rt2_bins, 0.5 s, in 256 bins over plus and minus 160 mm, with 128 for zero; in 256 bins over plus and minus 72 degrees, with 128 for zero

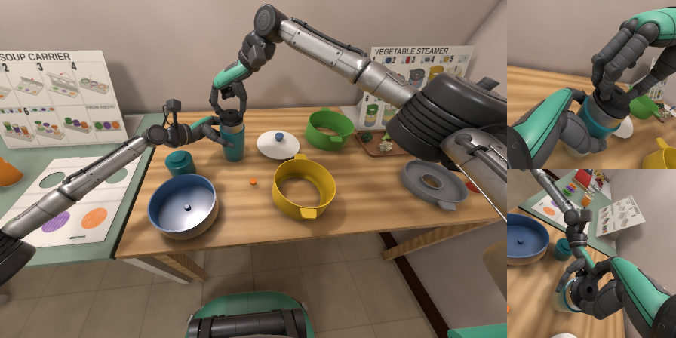R 611 21 175, 0 -2 -100, 22 98 -2, 40, tips 15 17 124, 24 72 125, 6 73 125, -10 40 59, -21 40 53. L 612 24 89, -9 -88 -46, -99 10 0, 72, tips 16 -3 124, 24 -90 126, 7 -90 125, -10 -43 56, -22 -42 51. Base. Head -5 39. Camera 169 -6 447, 64 -6 -77, -8 -100 2

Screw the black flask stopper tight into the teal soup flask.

0 129 127 128 128 127 33 188 128 128 128 128 128 128 128 128 128 128 129 127 128 129 127 128 128 128 128 128 128 102 128 128 128 128 128 128 128 128 128 128 128 128 128 128 128 128 128 128 128 128
